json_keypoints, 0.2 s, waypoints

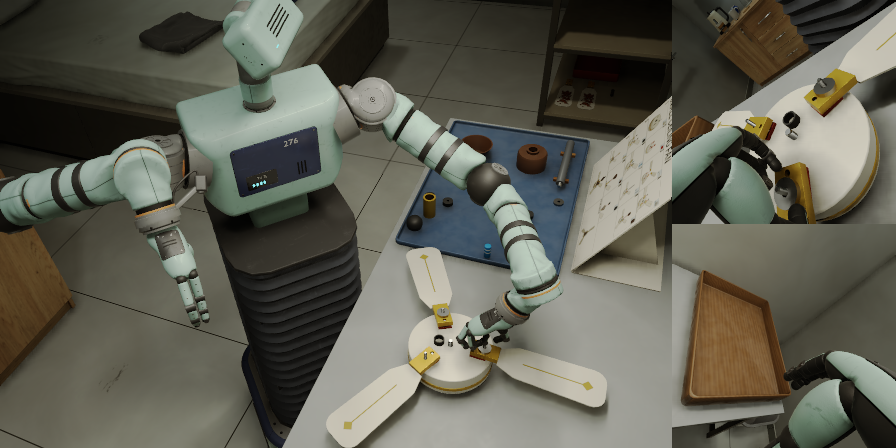R 470 -240 1231, 0 0 -100, 100 0 0, 81, tips 13 -10 103, 18 89 104, 3 90 105. L 529 251 885, 1 10 -99, 27 96 10, 23, tips 14 -14 91, 13 -64 91, 5 -36 60. Base. Camera 1167 -215 1938, -71 21 -67, 37 92 -10
{"right": {"points": [470.2, -240.2, 1351.3, 420.2, -240.2, 1231.2, 520.8, -240.2, 1231.4], "thumb": [12.6, -10.3, 103.3], "index": [17.8, 89.0, 104.3], "middle": [3.4, 89.6, 105.3]}, "left": {"points": [527.3, 238.4, 1004.1, 534.9, 271.4, 886.9, 523.1, 229.8, 882.5], "thumb": [13.8, -14.3, 90.6], "index": [13.5, -64.3, 91.2], "middle": [5.5, -36.5, 59.5]}, "base": [0.0, 0.0, 0.000]}

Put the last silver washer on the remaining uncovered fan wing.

{"right": {"points": [470.2, -240.4, 1351.2, 420.2, -240.3, 1231.1, 520.8, -240.4, 1231.4]}, "left": {"points": [527.3, 238.3, 1004.1, 535.0, 271.6, 887.0, 522.9, 229.3, 882.5], "thumb": [13.3, -14.0, 90.6], "index": [13.4, -64.8, 91.1], "middle": [5.5, -37.1, 61.4]}, "base": [0.0, -0.1, 0.000]}
